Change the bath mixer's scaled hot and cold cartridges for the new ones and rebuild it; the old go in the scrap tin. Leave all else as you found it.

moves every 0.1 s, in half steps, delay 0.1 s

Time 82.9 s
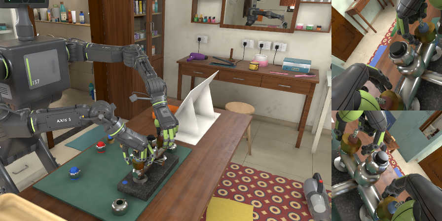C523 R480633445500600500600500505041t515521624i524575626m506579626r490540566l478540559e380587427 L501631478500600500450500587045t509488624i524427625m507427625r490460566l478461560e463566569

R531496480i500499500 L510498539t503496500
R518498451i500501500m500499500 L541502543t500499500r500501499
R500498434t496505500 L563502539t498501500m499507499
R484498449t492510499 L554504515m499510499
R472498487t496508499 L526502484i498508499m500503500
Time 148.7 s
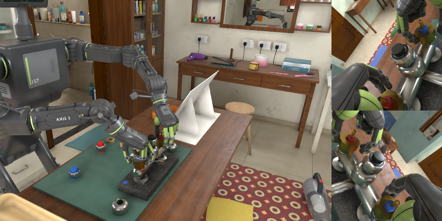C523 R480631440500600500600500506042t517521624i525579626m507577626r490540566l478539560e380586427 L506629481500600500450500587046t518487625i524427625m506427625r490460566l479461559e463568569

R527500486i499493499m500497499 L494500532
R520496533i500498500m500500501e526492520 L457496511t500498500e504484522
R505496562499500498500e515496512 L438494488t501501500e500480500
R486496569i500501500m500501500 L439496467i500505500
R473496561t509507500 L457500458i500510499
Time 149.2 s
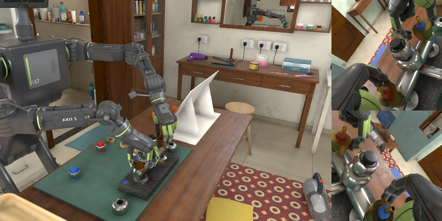C523 R484632442500600499600500505046t507512624i524573625m506573626r490541566l478539560e384585430 L501629482501600500450501587043t515479624i524421626m506421626r490460566l479461559e464565575

R470496517t509511500 L501500474i500504500m501507499
R475500471t503505500 L535498492i500501500
R489502445t500501500r500499500 L552498515i500499500m500501500
R503502427t498499500m499494499 L558500538t496495500i500499500
R519504446i499496500m499491499 L536500542t493490500
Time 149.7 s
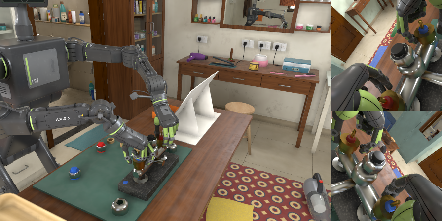C523 R480632440501600500600499506042t516522624i525579626m507578626r490540566l478539560e380586427 L505629481500600500450500587045t519487625i524427625m507427625r490460566l479461559e463567569

R527500486i499492500m500497500 L494500532m500499500
R520496533i500498500m500500501 L457496509t500499500e504482522
R505494562m500501500 L438494486
R486496569m500501500e503500503 L439498467
R473496561t510507500 L456498461i500509499
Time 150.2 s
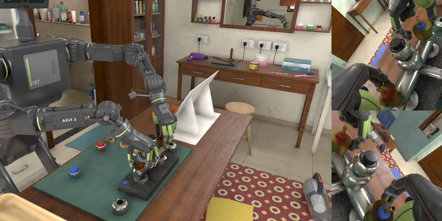C523 R484632442500600499600500505046t506512624i524573625m506573625r490540566l478539560e384586430 L501629482501600500450501587043t515479625i524422626m506421626r490460566l479461559e464565575

R470496517t510511500 L499500475m500507499
R473502472t503504500 L537500491i500501500
R489502445t500501500r500500499 L554498515i500499500m500501500
R503502427t498499500m499494499 L558498538
R519504446m499491498 L534498541t493490499m500499500
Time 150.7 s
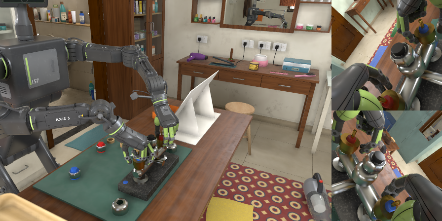C523 R480632440501600500600499506042t516521624i525579626m507578626r490540566l478539560e380586427 L506630481500600500450500587044t519487625i524427625m506428625r490460566l479461559e463567569

R526500484t499499500i498493499m500497499 L494500532
R520496531m500499500 L457498511t500499500
R505496562i500499500m500501500 L438496486e501482502
R487496571i500501500 L439498467
R473496561t509507500m500501500 L455498459i500510500
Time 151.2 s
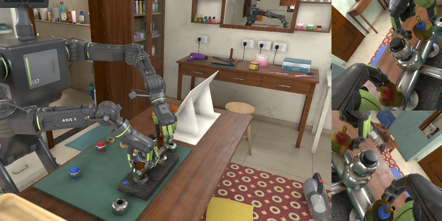C523 R484633442500600499600500505046t506512624i523572625m506572625r490540566l478539560e384585430 L501630482501600500450501587043t515479624i524421626m506421626r490460566l479461559e464566575

R469496515t509511500i500501500e482500485 L499498475i500504500m501507499
R475500471t503504500e479496482 L537498491i500501500
R489502445t500501500e490496489 L554498515i500499500m500501500
R503504427t498499500m499494499 L558500538t496496499
R518504445m499491499 L535500543t493490499m500499500
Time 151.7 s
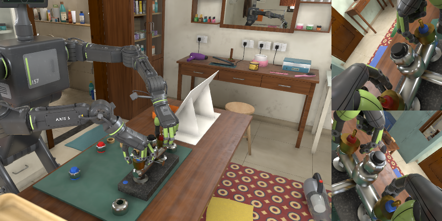C523 R480632440501600500600499506042t516521624i525579626m507578626r490540566l478539560e380585427 L506630481500600500450500587044t519487625i524428625m507428625r490460566l479461559e463567569

R527500486i499493500m500497500 L494498532m500499500
R520496533 L457496509t500499500
R506494564i500499500m500501500 L438496486e502482499
R486496569t504501500 L439498467
R475496560t510507500i500501500m500501500 L456500461i500509499
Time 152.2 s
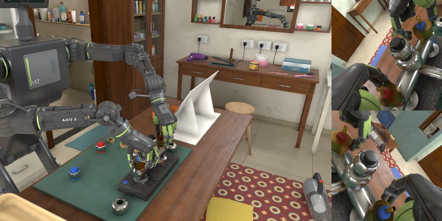C523 R484633442500600499600500505046t506511624i523573625m506573625r490540566l478539560e384585430 L501630482501600500450501587043t515479624i524421626m506421626r490460566l479461559e464566575

R470496517t510511500 L499498475m500507498
R473498472t503505500 L537498491i500501500m500503499
R489500445t500501500 L552500515i500499500m500501500
R505502426t498499500m499494499 L558500538
R519504446i499496499m499491498 L536498542t493491499
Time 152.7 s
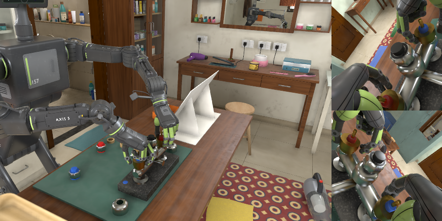C523 R480632440501600500600499506042t517522624i525579626m507578626r490540566l478539560e380586427 L506630481500600500450500587044t518487625i524427625m506427625r490460566l479461559e463568569

R527500486i499493499m500497499 L494500532
R520496533i500498500m499500500 L457496509t500499500e504482522
R506496564m500501500e518498515 L436494487
R487496571e503498503 L437498467i501505500
R474496558t510508500 L455500459i501510499
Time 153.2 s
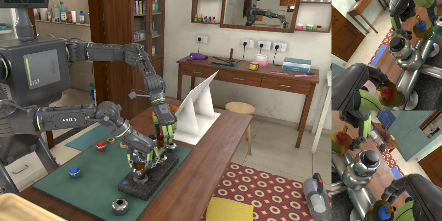C523 R484633442499600499600501505047t506511624i524573626m506573625r490540566l478539560e384585430 L501630482501600500450501587044t515479624i524421626m506420627r490460566l479461559e464565575

R470498517t509512500 L499500475m501508498
R473500473t503505500 L537498491i500501500
R487500445t500501500m500499500 L554498515i500499500m500501500
R501502427t498498500 L560498538m500499500
R511504441m499492499 L543500538t493491499
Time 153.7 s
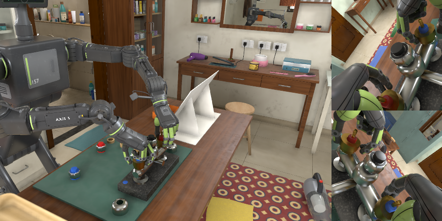C523 R480632440501600500600499506042t516522624i525579626m507578626r490540566l478539560e380585427 L506630481500600500450500587044t518487625i524427625m507428625r490460566l479461559e463567569

R513502470t499499500i499493499 L511500526m500499500
R508496493m500499500 L497496514t500499500
Ri500500499m500501500
R496496501i500501500
hold
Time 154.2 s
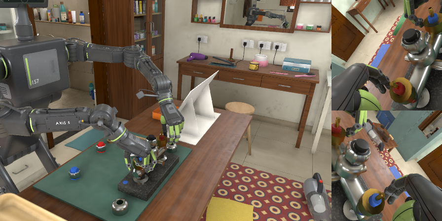C523 R482632434500600500600500505037t515520624i524572625m506573625r490540566l478539560e382585428 L509630485500600500450500587037t515479624i524427625m507427625r490460566l479461559e464568573

hold
hold
R506498506 L489498506
R512496515 L477498506
R511496543 L456498497
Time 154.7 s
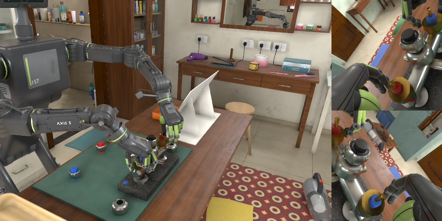C523 R483633435500600500600500505038t515520624i524573625m506573625r490540566l478539560e382585428 L508630485500600500450500587038t515480624i524427625m507427625r490460566l479461559e464568574

R503498563 L438498482i500501500
R486498569 L438498465i500506500e498488475
R473496561t510507501e491502493 L456500461i500510500
R471496519t511512500e482498485 L500498477i499504500m500507499
R473498473t503505500 L535498492i500501500
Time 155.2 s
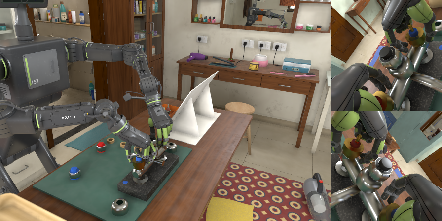C523 R481632446500600499600500505040t515519625i524573625m506574625r490541566l478539560e383585429 L498630478500600500450500587038t515480624i524428626m507426625r490460566l479461559e463565571

R489502445t500501500 L552498513i500499500m500501500
R504502428t498499500m499493499 L558498537m500499500
R518502449m499491499 L536500542t493490499i500499500
R527500486t499499500i498493500m500497500 L494500532
R520496533m500501500 L457496511t500499500
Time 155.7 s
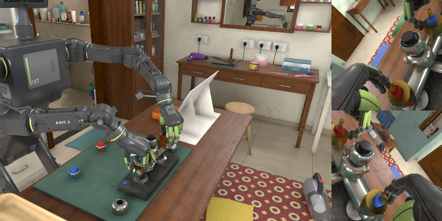C523 R482633435500600500600500505037t516521624i524574625m506572625r490540566l478539560e381584427 L508631484500600500450500587037t515480624i524427626m506427625r490460566l479461559e463569572

R506496564i500499500 L438494488e501482502
R486496569m500501500 L439498467e498488475
R473496561t510507500i501501500 L455500459i500509499
R470496517t510512500i500501500 L499498475m501507499
R473498473t503505500 L535496490i500501500m500504500
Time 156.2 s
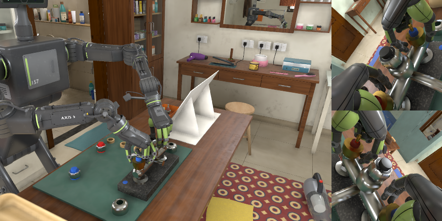C523 R481632446500600499600500505039t515519624i524573626m506573625r490541567l478539560e383585429 L498630478500600500450500587038t515479625i524427625m506425625r490460566l479461559e463565571

R487500447t499501500 L552498515i500499500m500501500
R504502428t498499500m499494499 L558500538
R519504446m499491498e519488512 L536500542t493490499m500499500
R527502486t499499500i499493499m500497499 L494500530t497494499
R520496531i500498500m500500499 L457496509t499499500
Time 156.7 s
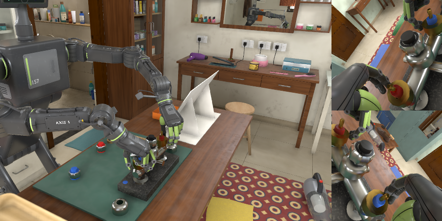C523 R482633435500600500600500506037t515521624i524574626m506572625r490540566l478539560e381584427 L508631484500600500450500587038t515480624i524427625m506427625r490460566l479461559e463569572

R505494562m500501500 L438496488t501501500e501482502
R487494571t504501500 L440498469i501505500
R475494560t510507500 L456498461i500509499
R470496517t510512500 L499498475m500507499
R472500476t503504500 L535498490i500501500m500504499
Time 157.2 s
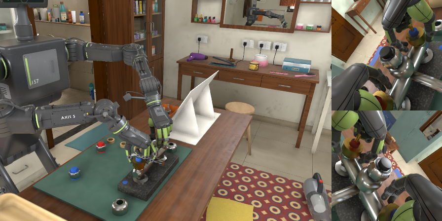C523 R481633446501600499600499505039t515519624i524573626m506573625r490541567l478539560e383584428 L498630478500600500450500587038t515480624i524427625m506425626r490460566l479461559e464565571

R487500447t499501500 L550498514i500499500m500501499
R504502428t498499500 L558498538t496495500m500499500
R519502446m499491499 L536500542t493491499
R526500484t499499500i498494499m500497500 L495500534t497494499e506492530
R520496533m500499500 L457496509t500499500
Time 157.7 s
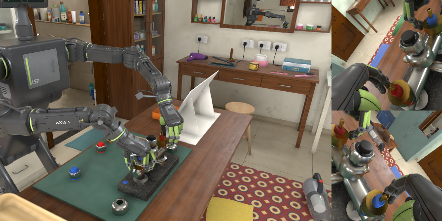C523 R482633435500600500600500506037t515521624i524574626m506572625r490540566l478539560e381584427 L508631484500600500450500587038t515480624i524427625m506427625r490460566l479461559e463569572

R505496562i500500499m500501500 L438494486
R486498569t504502500i500501500 L439500467
R472496563t512505501m500501500 L456500461i500509499
R468494524t515510500 L500498477i500503500m501506499
R473498473t506505500e480496480 L535498490m500502500
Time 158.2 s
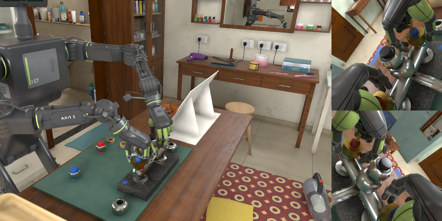C523 R481633446501600499600499505040t514519625i523573625m506573625r490541567l478539560e382585429 L498631478500600500450500586038t515480625i524427625m506426625r490460566l479461559e464566572

R489500446t500501500 L552498513i500499501r500499500e498514482
R504502428t497499500m499494499 L558498537i500499500e501508504
R519502442m499491498 L536498540t493490499
R528502484i499493499 L494502532
R520498533i500498500m501500500 L457498511t500499500
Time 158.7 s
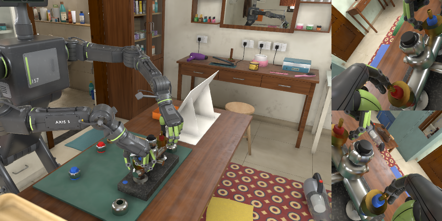C523 R482633435500600500600500506038t515521624i523574625m506572625r490540566l478539560e381583427 L508631484500600500450500587037t515479625i524427625m506427626r490459566l479461559e463568572

R506494564 L438494488
R486494569i500501500 L439496467
R473494561t511507501m500501500 L458498460i500508500
R470494522t513511500 L502498476i500503500m501506498
R473500473t505506500 L532498488i500501500
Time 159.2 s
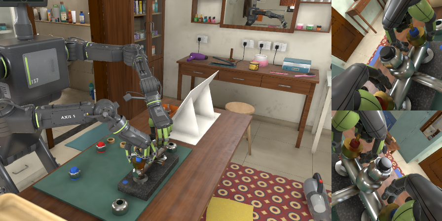C523 R481633446501600499600499505040t514519625i523573625m507573625r490541567l478539560e383584428 L498631479500600500450500586038t515479625i524427625m506426626r490460566l479461559e464566572

R489500445t500501500 L551498511i500499500m500500499
R503502427t498498500m499494499 L560498536t496495499i500499500m500499500
R518502445i499496500m498491499 L536498542t492489499e506500521
R529500485i499493500m499497500 L497498533t496491499
R522496532t499500500i500498500m500500501 L459496510t499498500
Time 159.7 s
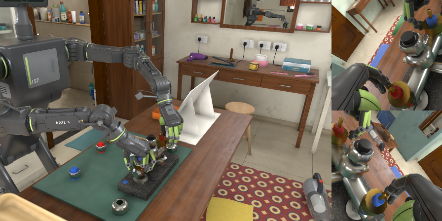C523 R482633435500600500600500506038t516520624i524574625m506572625r490540566l478539560e381584427 L508631484500600500450500587038t514479624i524427625m506427625r490459566l479461559e463569572

R505494562m500501500 L438496488t501501500
R486496569e503500501 L439498467
R473496561t510507500e490498491 L455498457i501508499
R470494522t513511500 L499498473m500505500
R473496473t505506500 L532498488i500501500m500503500
